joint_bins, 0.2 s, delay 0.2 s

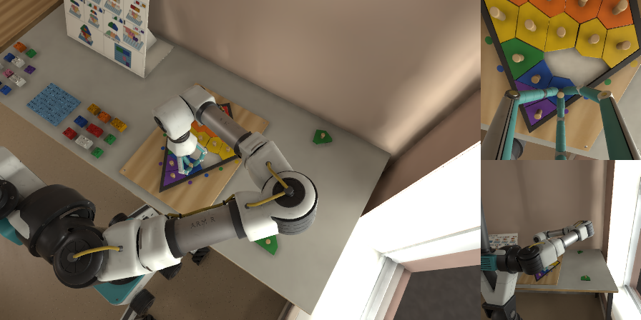R joints 112 44 -106 124 -88 79 -5, 404 -101 30, -3 -1 -100, -11 -99 1, 9, tips 0 -12 199, 10 5 199, -9 5 200. Torso joints 201. Base. Camera 207 -473 941, 31 25 -92, 60 -80 -1

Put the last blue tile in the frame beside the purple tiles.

128 128 128 128 128 128 128 17 128 126 129 130 129 129 125 130 129 128 128 128 128
